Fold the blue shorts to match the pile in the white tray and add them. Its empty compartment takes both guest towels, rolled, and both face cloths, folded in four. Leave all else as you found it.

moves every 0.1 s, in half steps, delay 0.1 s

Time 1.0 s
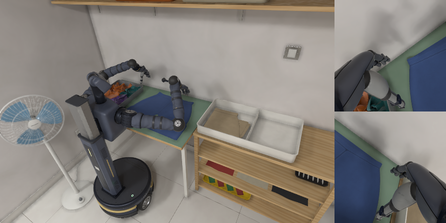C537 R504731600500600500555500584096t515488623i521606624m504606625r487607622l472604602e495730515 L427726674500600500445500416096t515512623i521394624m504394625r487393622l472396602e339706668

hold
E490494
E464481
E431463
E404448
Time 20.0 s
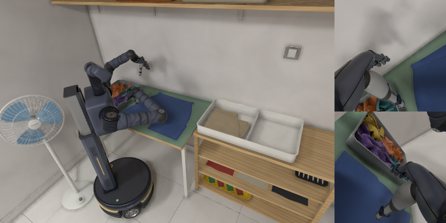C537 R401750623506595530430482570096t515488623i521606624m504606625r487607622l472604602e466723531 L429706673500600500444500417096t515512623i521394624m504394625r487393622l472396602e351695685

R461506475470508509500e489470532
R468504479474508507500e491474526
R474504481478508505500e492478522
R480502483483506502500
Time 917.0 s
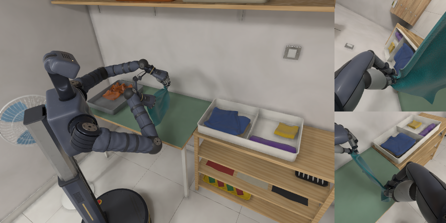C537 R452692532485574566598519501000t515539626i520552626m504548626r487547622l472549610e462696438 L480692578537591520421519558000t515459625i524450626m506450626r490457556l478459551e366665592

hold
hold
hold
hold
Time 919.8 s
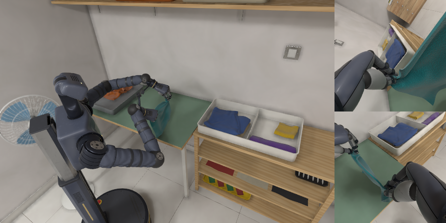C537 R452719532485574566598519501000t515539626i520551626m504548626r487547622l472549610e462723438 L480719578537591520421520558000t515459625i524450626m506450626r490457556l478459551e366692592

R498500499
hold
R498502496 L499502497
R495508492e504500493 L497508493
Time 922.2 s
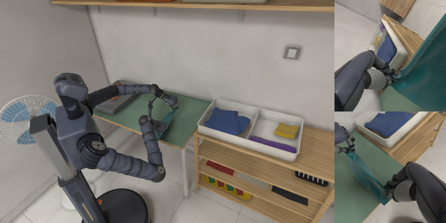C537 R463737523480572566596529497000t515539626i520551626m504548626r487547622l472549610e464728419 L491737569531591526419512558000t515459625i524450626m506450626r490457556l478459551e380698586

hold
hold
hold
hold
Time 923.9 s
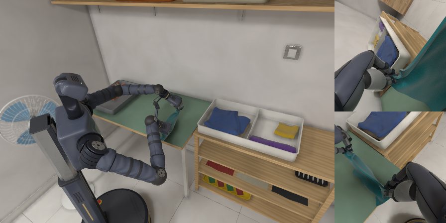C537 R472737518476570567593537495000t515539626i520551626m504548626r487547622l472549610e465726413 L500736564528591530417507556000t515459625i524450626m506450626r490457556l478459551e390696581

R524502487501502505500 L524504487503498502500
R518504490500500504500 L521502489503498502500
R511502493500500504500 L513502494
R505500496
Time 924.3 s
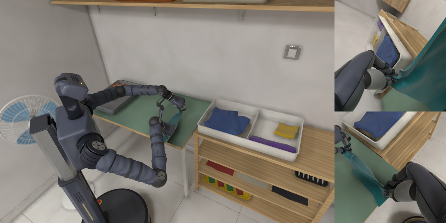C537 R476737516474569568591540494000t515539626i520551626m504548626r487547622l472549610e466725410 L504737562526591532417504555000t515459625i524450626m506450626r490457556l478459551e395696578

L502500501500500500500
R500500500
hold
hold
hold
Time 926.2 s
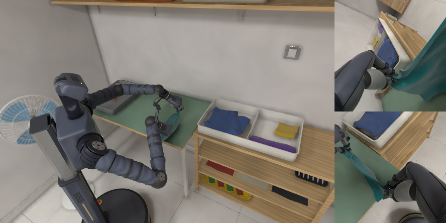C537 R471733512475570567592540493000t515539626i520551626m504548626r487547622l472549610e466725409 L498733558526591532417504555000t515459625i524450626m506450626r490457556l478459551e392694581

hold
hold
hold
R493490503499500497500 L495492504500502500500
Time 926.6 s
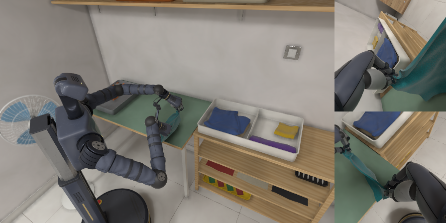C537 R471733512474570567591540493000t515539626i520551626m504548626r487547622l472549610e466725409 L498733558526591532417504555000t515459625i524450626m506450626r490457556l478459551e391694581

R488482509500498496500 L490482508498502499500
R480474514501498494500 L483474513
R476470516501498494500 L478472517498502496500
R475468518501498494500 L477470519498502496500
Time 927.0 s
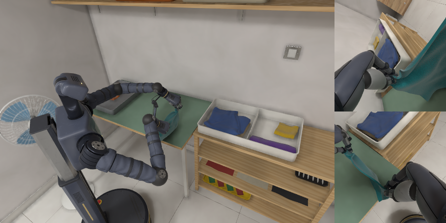C537 R468729514476570567593537494000t515539626i520551626m504548626r487547622l472549610e467724412 L496729560527591530417506556000t515459625i524450626m506450626r490457556l478459551e389693582

R474470520500498493500e508482533 L474472520497502498500
R473472518499498495500 L473472521497502498500
R473474518499498495500 L473474521498502496500
R469476521501496494500 L470476522498502496500
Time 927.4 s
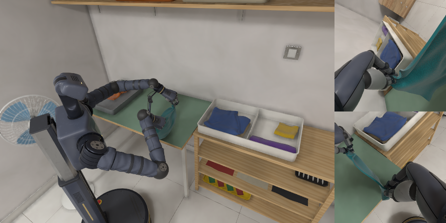C537 R462723518479571567594532496000t515539626i520551626m504548626r487547622l472549610e468721419 L490723564529591528418509557000t515459625i524450626m506450626r490457556l478459551e383691586

R468476523501498494500 L469478524497500498500
R468478523500498496500 L469478524497500498500
R468480523500498496500 L469480524497502498500
R466484522500498493500e506474536 L467486524
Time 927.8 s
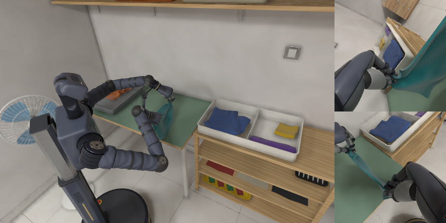C537 R456718524480572567596528498000t515539626i520551626m504548626r487547622l472549610e468719428 L484718569532591525419512557000t515459625i524450626m506450626r490457556l478459551e376690590

R466490522500498493500e514460532 L467492524498502499500
R466494522500498496500e511460528 L467496524498502496500
R465498523500498496500e509462528 L465498523
R463500522500498496500e505462531 L464500525497500498500
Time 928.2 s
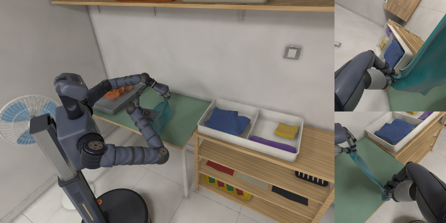C537 R448716529483573566597523499000t515539626i520551626m504548626r487547622l472549610e470710437 L476716575534591523420515558000t515459625i524450626m506450626r490457556l478459551e365690593

R463502522499498495500e504464533 L464502525498502496500
R463502522499498495500e494478536 L465504523498502496500
R463504522500496496500e488490535 L465506523497502498500
R471504517500498496500 L473504518
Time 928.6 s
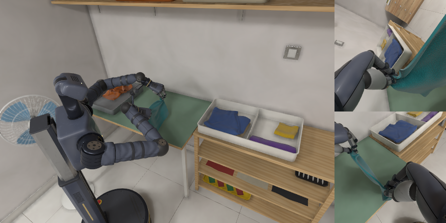C537 R440717534485574566598520500000t515539626i520551626m504548626r487547622l472549610e469705445 L468717580536591521421518559000t515459625i524450626m506450626r490457556l478459551e356690594

R480504509500498496500 L481504512498500499500
R491500504 L491502507
hold
hold
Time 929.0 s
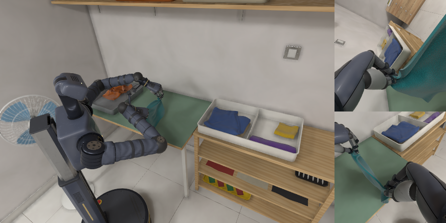C537 R437718536486574566598518501000t515539626i520551626m504548626r487547622l472549610e468705447 L465717582537591520421519559000t515459625i524450626m506450626r490457556l478459551e353690595

hold
hold
hold
hold
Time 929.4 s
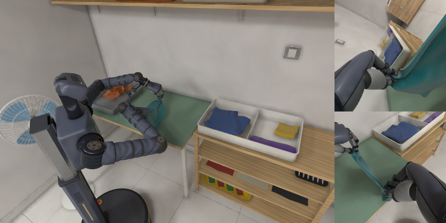C537 R437718536486574566598518501000t515539626i520551626m504548626r487547622l472549610e468705447 L465717582537591520421519559000t515459625i524450626m506450626r490457556l478459551e353690595

hold
hold
hold
hold
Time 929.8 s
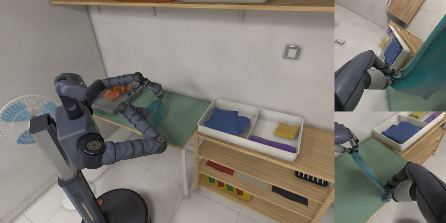C537 R437718536486574566598518501000t515539626i520551626m504548626r487547622l472549610e468705447 L465717582537591520421519559000t515459625i524450626m506450626r490457556l478459551e353690594

hold
hold
hold
hold
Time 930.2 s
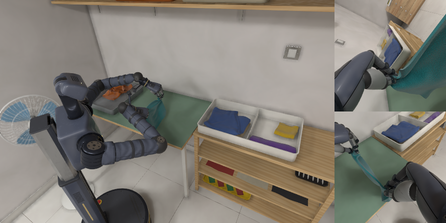C537 R437718536486574566598518501000t515539626i520551626m504548626r487547622l472549610e468705447 L466717582537591520421519559000t515459625i524450626m506450626r490457556l478459551e353690594

hold
hold
hold
hold
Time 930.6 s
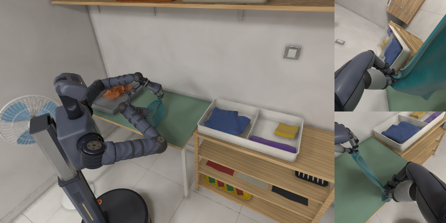C537 R437718536486574566598518501000t515539626i520551626m504548626r487547622l472549610e468705447 L466717582537591520421519559000t515459625i524450626m506450626r490457556l478459551e353690594

hold
R505504496 L505506496
R512508491 L511514493
R520514486 L519522488
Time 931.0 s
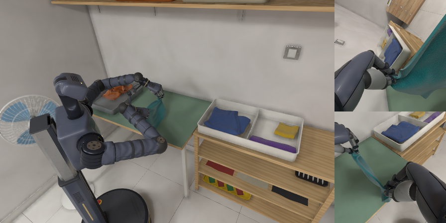C537 R438718535486574566598518501000t515539626i520551626m504548626r487547622l472549610e468705446 L466719581537591520421519559000t515459625i524450626m506450626r490457556l478459551e354691594

R526518483501502503500 L525526485
R527520482500502504500 L527528482503500499500e525504497
R527520482500502504500 L527526482504498500500
R527522482500502504500 L527522482503498502500
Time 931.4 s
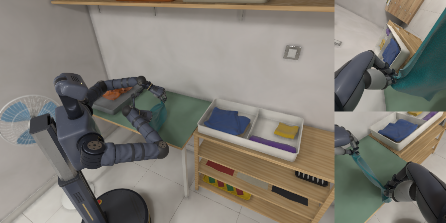C537 R444723532485574566598520500000t515539626i520551626m504548626r487547622l472549610e470708438 L472725577536591521421518558000t515459625i524450626m506450626r490457556l478459551e359692593

R529522483500502507500 L529522483502498504500
R530524481500502507500 L529522483504498505500
R530524481500502507500 L531522484505498503500
R529522483499502509500e508506460 L531522484505498503500
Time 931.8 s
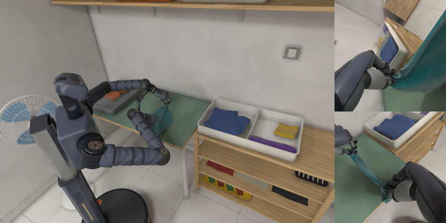C537 R450727528483573566597525498000t515539626i520551626m504548626r487547622l472549610e471711432 L478729574533591523420514558000t515459625i524450626m506450626r490457556l478459551e365694592

R531524484501502510500 L531522484505498503500
R533522485502504508500 L531520484505498503500
R531522484499504509500 L531518484504498505500
R532518482499502509500 L533514485504498505500
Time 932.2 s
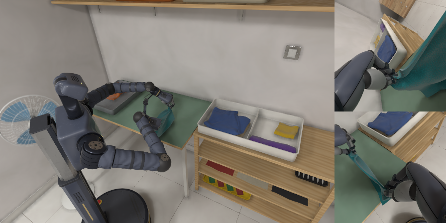C537 R456732525479571567595531496000t515539626i520551626m504548626r487547622l472549610e472713424 L484734570530591527418510557000t515459625i524450626m506450626r490457556l478459551e373696590

R534516483500502507500 L534514483505498503500
R535516481499502509500 L534514483505498503500
R532514482499502509500 L534512483505498503500
R527510486500502507500 L527508486
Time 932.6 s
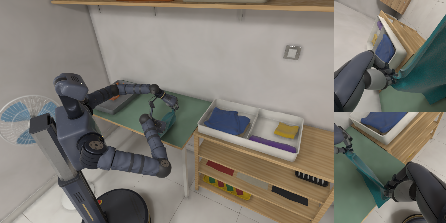C537 R463736521475570567593538495000t515539626i520551626m504548626r487547622l472549610e472714416 L491737567527591530417506556000t515459625i524450626m506450626r490457556l478459551e381697586

R518506490501502503500 L518504490502500501500
R509502493 L509502496502500501500
Re502494497
hold
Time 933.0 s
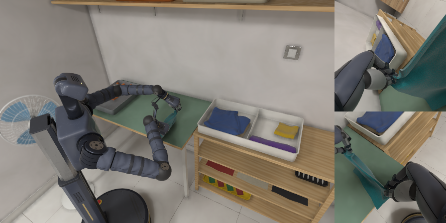C537 R467737519475569567592539494000t515539626i520551626m504548626r487547622l472549610e472715412 L495738565526591531417504556000t515459625i524450626m506450626r490457556l478459551e387697583

hold
R500500500
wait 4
R505498496499500502500 L503502499
R510498495
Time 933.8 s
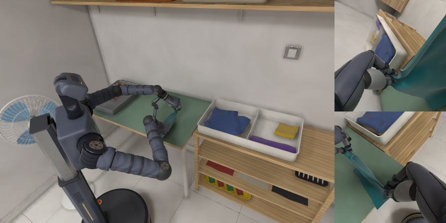C537 R467737520475570567592539494000t515539626i520551626m504548626r487547622l472549610e472714412 L495738565526591531417504556000t515459625i524450626m506450626r490457556l478459551e387697583

R517498491 L507504497
R521498489 L508506498
R523498488 L508508498
R522498487 L508508498
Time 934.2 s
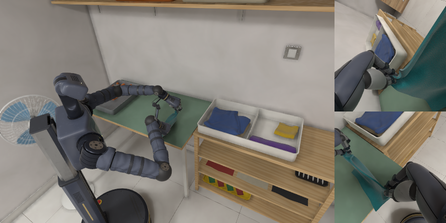C537 R471737518474570567591540494000t515539626i520551626m504548626r487547622l472549610e473713410 L496739565526591531417504556000t515459625i524450626m506450626r490457556l478459551e388697582

R517498491 L507506497
R511498493 L505504499
hold
R501500498
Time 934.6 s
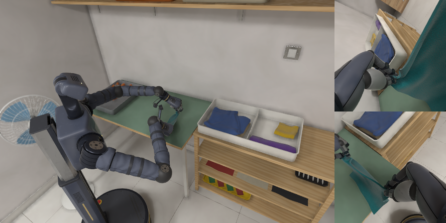C537 R474737516474570567591540494000t515539626i520551626m504548626r487547622l472549610e473712408 L498740564526591532417504556000t515459625i524450626m506450626r490457556l478459551e389698581

hold
hold
hold
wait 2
R505498496 L505504499
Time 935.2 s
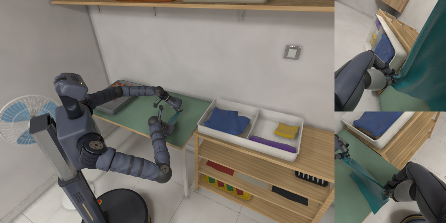C537 R474737516474570567591540494000t515539626i520551626m504548626r487547622l472549610e473712408 L498740564526591531417504556000t515459625i524450626m506450626r490457556l478459551e389698581

R509500493 L513510494
R515502490 L521518489500500500500
R519504488503500499500 L523520488
R522508487 L525522489498500499500
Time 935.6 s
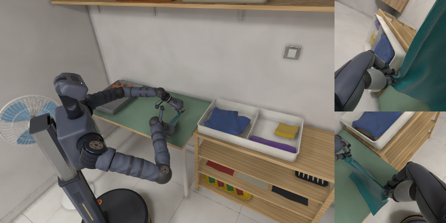C537 R477737515474569567591540494000t515539626i520552626m504548626r487547622l472549610e473712405 L501743562526592531417504556000t515459625i524450626m506450626r490457556l478459551e393699578

R521516489499498497500 L524520491
R519524492500498496500 L523520493499500497500
R517532494500500496500e497504486 L522522495499500497500
R517534494500498496500 L522524495498500496500
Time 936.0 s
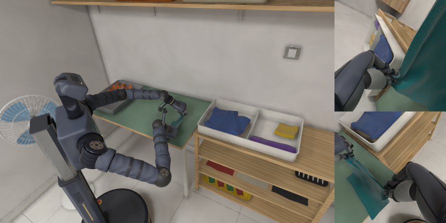C537 R481741513475570567592538495000t515539626i520552626m504548626r487547622l472549610e472713403 L506747560526592530417506556000t515459625i524450626m506450626r490457556l478459551e396701575

R516534496500498493500 L522522495498502496500
R514534497501498491500 L521522496496502495500
R513534498500496488500 L519522495494502494500
R513534498500496488500 L518524497495504492500
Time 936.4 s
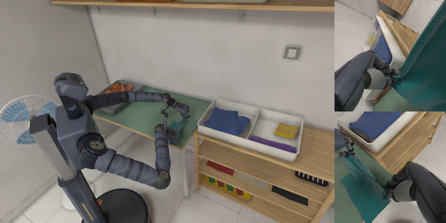C537 R484749512478571567594533496000t515539626i520552626m504548626r487547622l472549610e471715401 L511752559529592527418510556000t515459625i524450626m506450626r490457556l478459551e399704572

R510534499500496488500 L516524496495504492500
R507534500501496487500 L515524498495502492500
R503534502499496486500 L514522497495502492500
R501528503500496488500 L510518499494502494500
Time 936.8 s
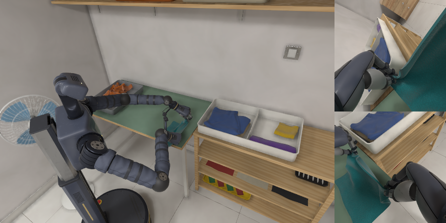C537 R487757513483573566597523500000t515539626i520552626m504548626r487547622l472549610e468719400 L515758558535591522420517558000t515459625i524450626m506450626r490457556l478459551e401709567

R501518503501498491500 L506510501496502495500
R500510500 L502504501
hold
hold
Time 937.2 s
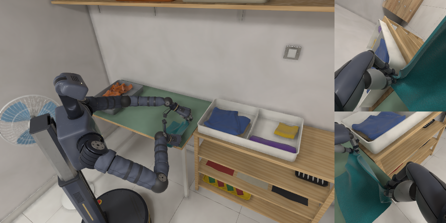C537 R487760513485574566598519501000t515539626i520552626m504548626r487547622l472549610e467721400 L516759558537591520421520558000t515459625i524450626m506450626r490457556l478459551e402710566

L500500500
hold
L507500497498502499500
R502500497 L514500492496504495500
R505500496 L520500491495504492500
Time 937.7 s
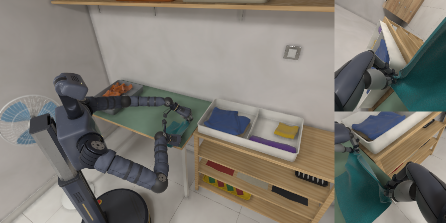C537 R487760513485574566598519501000t515539626i520552626m504548626r487547622l472549610e467721400 L517759558538591519422521559000t515459625i524450626m506450626r490457556l478459551e402710566

R507502497 L521500489493504491500
R504502498499498497500e504494498 L517502491492504490500
R502502497e504494498 L512506496490506489500
R501504498500500500500e501498498 L509514501488506488500
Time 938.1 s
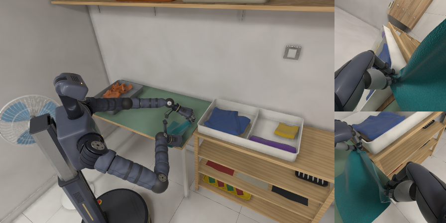C537 R488760512486574566598518501000t515539626i520552626m504548626r487547622l472549610e468720399 L521760555545589511426530560000t515459625i524450626m506450626r490457556l478459551e405713560

R501506498 L506522501489506487500
R501506498 L503524502493504489500
L502518501495502492500
L499508502496502495500
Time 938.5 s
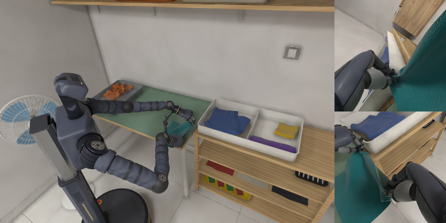C537 R488761512486574566598518501000t515539626i521552626m504548626r487547622l472549610e468720399 L522764555551586504430539560000t515459626i524450626m506450626r490457556l478459551e406717556

L499502502
hold
hold
hold
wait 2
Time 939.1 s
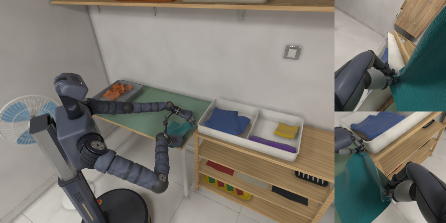C537 R488761512486574566598518501000t515539626i521552626m504548626r487547622l472549610e468720399 L522765555553585502431541560000t515459626i524450626m506450626r490457556l478459551e406718555

Re504508498 L502496501e497504512
Re505514499 Le495512520
Re508518498 Le492520521
Re508518498 Le493522519
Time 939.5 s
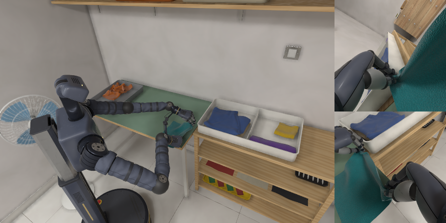C537 R488761512486574566598518501000t515539626i521552626m504548626r487547622l472549610e469723399 L522765555553585502431541560000t515459626i524450626m506450626r490457556l478459551e405721558

Re508520498 L499498502e493522519
Re507520500 Le494520517
Re507518500 Le496518514
Re507514500 Le498514511
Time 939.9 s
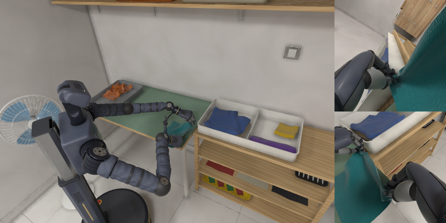C537 R488761512486574566598518501000t515539626i521552626m504548626r487547622l472549610e470727399 L522765555553585502431541560000t515459626i524450626m506450626r490457556l478459551e404725562

R498500499 L501500503
hold
hold
hold
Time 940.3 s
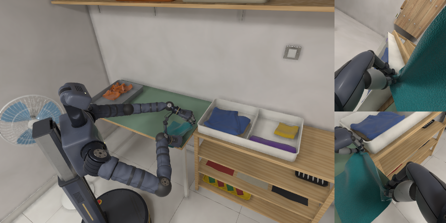C537 R488761512486574566598518501000t515539626i521552626m504548626r487547622l472549610e471728399 L522765555553585502431541560000t515459626i524450626m506450626r490457556l478459551e404726562

hold
R501504498 L503512502499500497500
R504508498 L506522501495502492500
R504510498 L506526501494506487500
R503510499 L506522501491508483500
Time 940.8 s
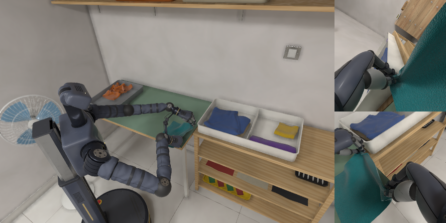C537 R489762512486574566598518501000t515539626i521552626m504548626r487547622l472549610e471728399 L523767555555584500433544559000t515459626i524450626m506450626r490457556l478459551e405728560

R497504501500498496500 L501506505489508479500
R492496502501496494500 L495488509489508479500
R489490503501496494500 L488474512487508478500
R488488504501496491500 L485470514487508478500
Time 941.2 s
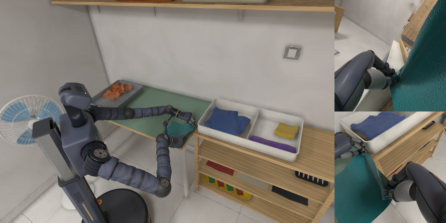C537 R489763512487574566599516502000t515539626i521553626m504548626r487547622l472549610e470729399 L524768555565575490443557559000t515459625i524450626m506450626r490457556l478459551e406732555

R486486508500496488500 L482472517490506482500
R483486509500494488500 L480474518490506485500
R480486509502494489500 L475478518489506487500
R480488509503494488500 L475480518489506487500
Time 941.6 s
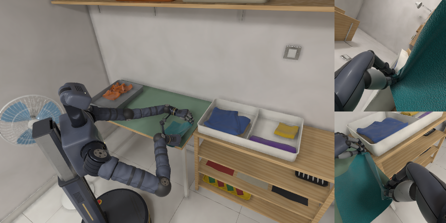C537 R486760514490575565600509505000t515539626i521552626m504548626r487547622l472549610e470729400 L520762558574565480455569556000t515459625i524450626m506450626r490457556l478459551e403734557

R478494510502494485500 L474486520491504488500
R477498512500492484500 L473492518492504490500
R475500515500492484500 L473492518493504491500
R472500516501492482500e499508513 L473492518493504491500
